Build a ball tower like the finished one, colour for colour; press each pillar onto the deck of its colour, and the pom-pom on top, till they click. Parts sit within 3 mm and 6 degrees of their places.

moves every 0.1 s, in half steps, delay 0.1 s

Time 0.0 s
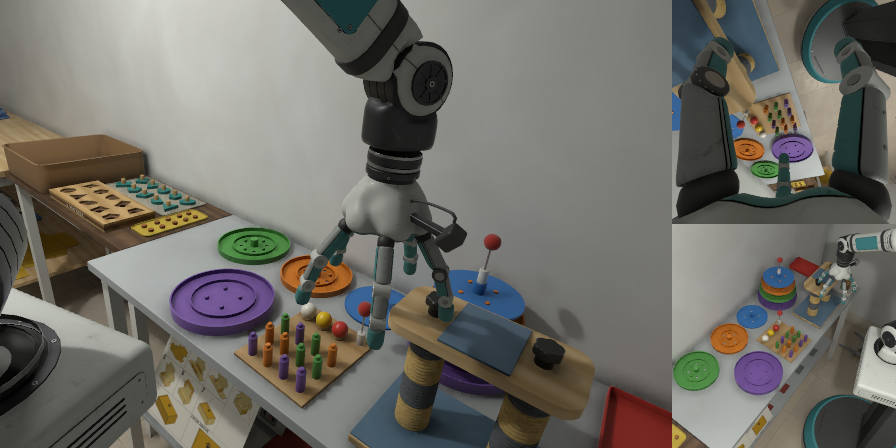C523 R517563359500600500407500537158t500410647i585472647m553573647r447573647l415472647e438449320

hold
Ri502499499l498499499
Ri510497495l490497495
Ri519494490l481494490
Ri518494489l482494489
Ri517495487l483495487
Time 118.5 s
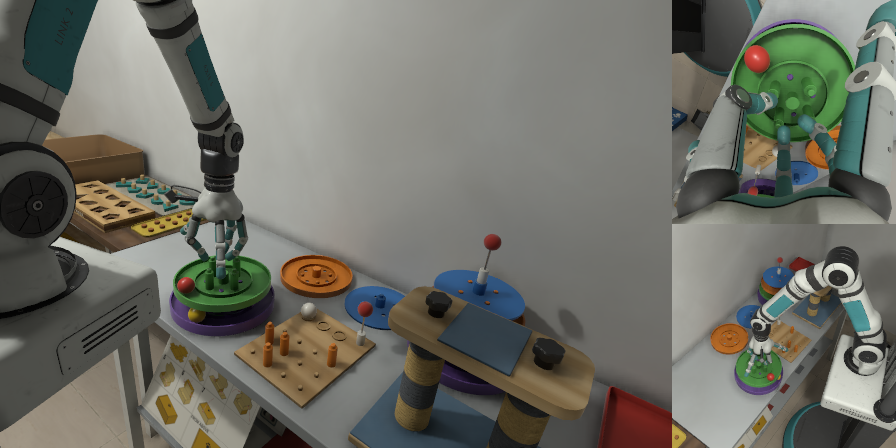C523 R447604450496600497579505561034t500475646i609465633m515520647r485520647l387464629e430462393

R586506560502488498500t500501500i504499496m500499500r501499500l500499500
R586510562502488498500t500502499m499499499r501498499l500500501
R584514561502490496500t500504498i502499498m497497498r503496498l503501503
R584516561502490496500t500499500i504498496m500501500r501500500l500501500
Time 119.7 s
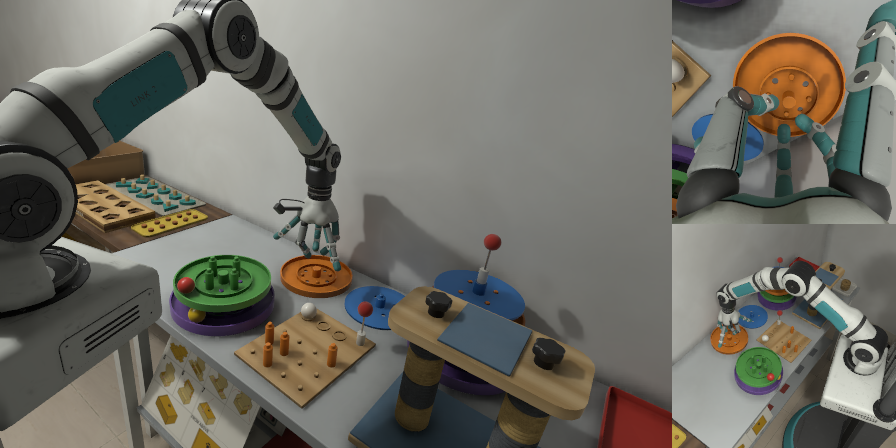C523 R498620487500600499565501576032t500476646i609465633m514519646r486519647l392465634e455499417

R502512500i504499496m500501500
R500504498
hold
hold
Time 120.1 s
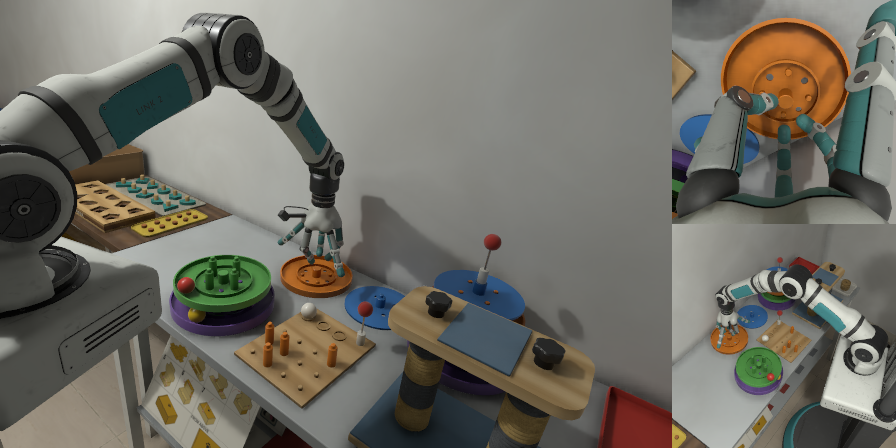C523 R499623488500600500565500576034t500475646i609465633m515520646r486520647l392465634e456500417

hold
hold
hold
R498496498
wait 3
R500520500
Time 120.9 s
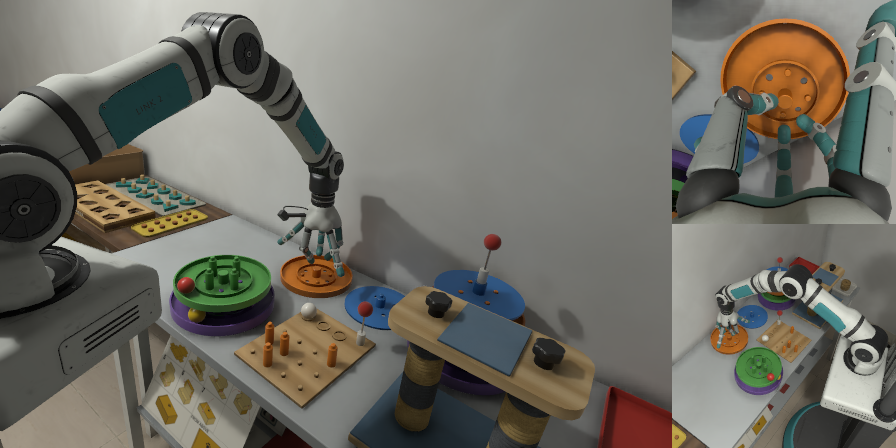C523 R498623488500600500565500576034t500475646i609465633m515520646r486520647l392465634e456500417

R498540500502500500500
R498544500
R500530500t500501500i504498496m499499500r501498500l495498495
R500518498t500505500m497496500r503496500
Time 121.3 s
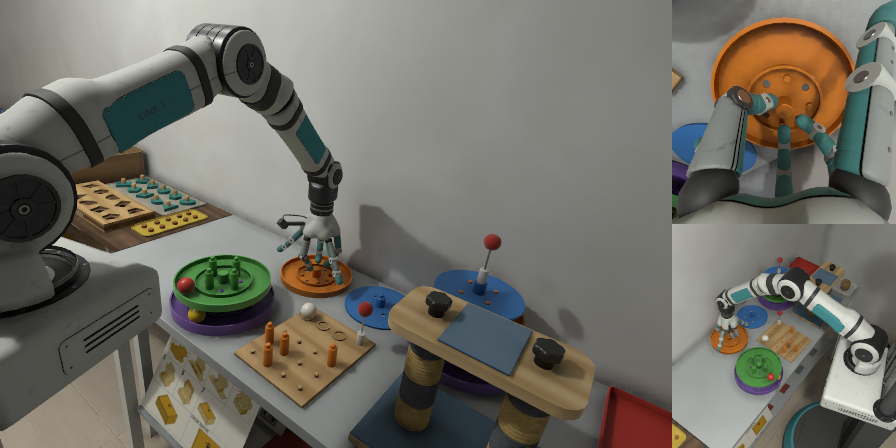C523 R498631488500600500565500576034t500475646i609465633m514520646r486520647l392465634e457505419

R500510498r503495500
R500504498t500505500m497496500r503495500
Rt500505500m497496500r503496500l496499496
Rt500501500m500499500r501499499
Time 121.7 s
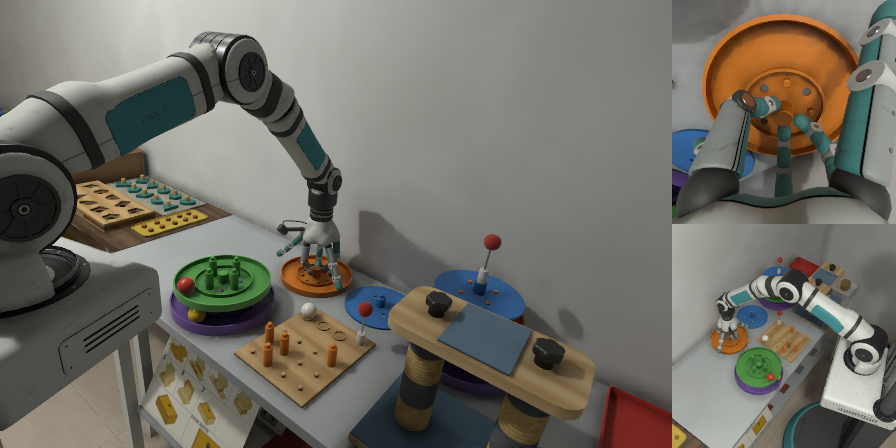C523 R498633488500600500565500576024t500480646i610464632m512516647r488516647l391464633e457506420

Rt500507496i501500499m496495497r505494496l498500498
Rt500513492i498501502m493490493r508489492l501500501
Rt500517489i495502504m491487491r510486490l503501503
Ri494502505l504502504
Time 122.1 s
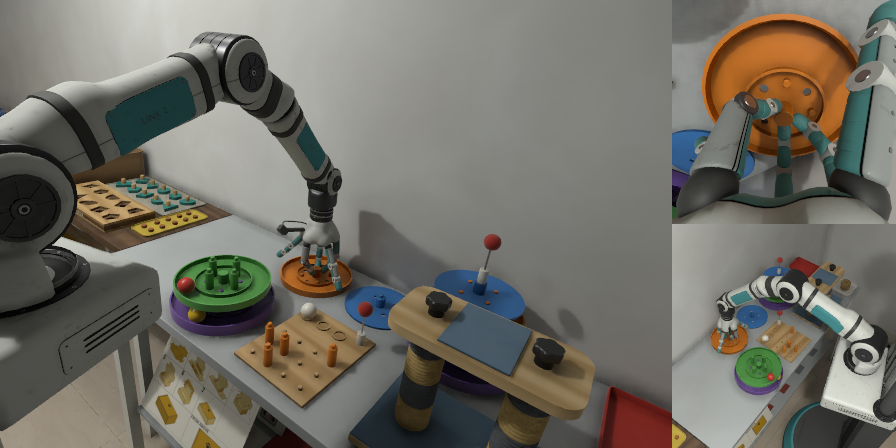C523 R498633488500600500565500576019t500483645i607465634m510514646r490514646l393465635e457506420

Rt500516491i494502505m491488492r509486491l505502504
R500494498i494502505l505502504
R500486498i496501503
R498474498
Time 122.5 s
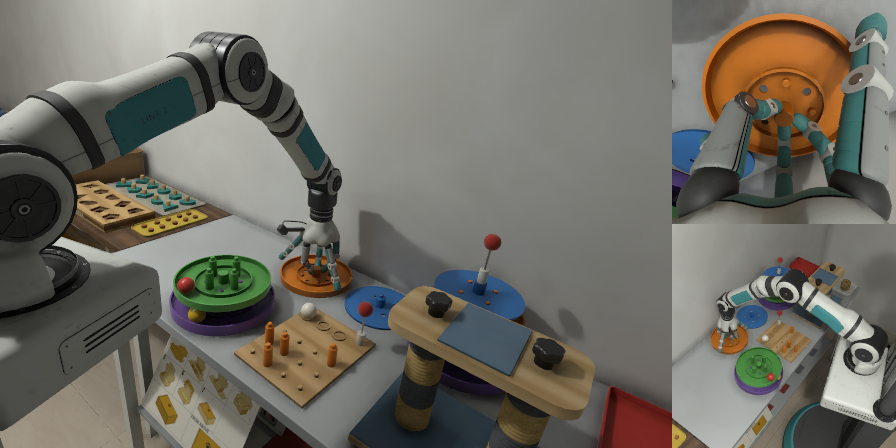C523 R498632488500600500565500576018t500483646i601467639m510514646r490514646l399467639e457506419

R495450493
R487426489
R470412477t500518488m489487490r511484489l501500501
R454410463t500521487m488485489r512482488
